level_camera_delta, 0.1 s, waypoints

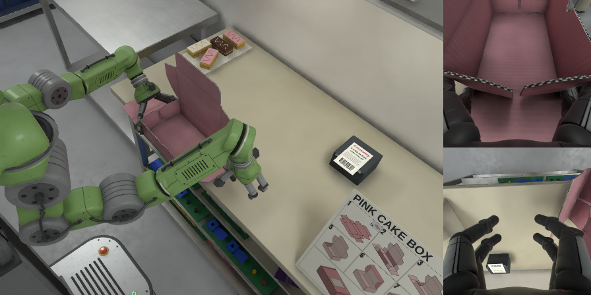R 92 922 586, 17 97 15, -64 -1 77, 58, tips 19 -37 147, 18 37 147, -18 37 147, -18 -37 147. L -190 1057 935, 50 64 -58, -76 1 -65, 126, tips 19 96 131, 18 -99 131, -18 -85 141, -18 86 141. Base. Camera 1958, 2 79 61, 100 -2 0

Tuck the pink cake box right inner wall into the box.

R501547502489500512501t500500500i500500500m500501500r500500500 L499508497497501501500t499499501i500504503m500510505r500488506 B500500500
